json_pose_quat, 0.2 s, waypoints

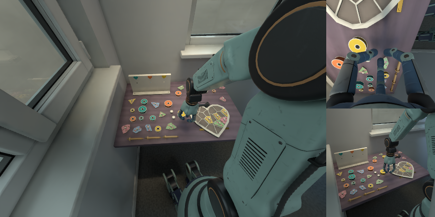R 333 -70 80, 0 0 -100, -70 72 -1, 17, tips 0 -16 146, 14 9 146, -15 8 146. Base. Camera 53 184 632, 57 -21 -79, -35 -94 0
{"arm": {"position": [0.333, -0.070, 0.080], "rotation": [0.001, -0.376, 0.926, -0.003], "gripper": 0.017, "thumb": [0.000, -0.016, 0.146], "index": [0.014, 0.009, 0.146], "middle": [-0.015, 0.008, 0.146]}, "base": [0.000, 0.000, 0.000]}

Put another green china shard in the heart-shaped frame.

{"arm": {"position": [0.340, -0.020, 0.079], "rotation": [0.004, -0.492, 0.871, 0.001]}}
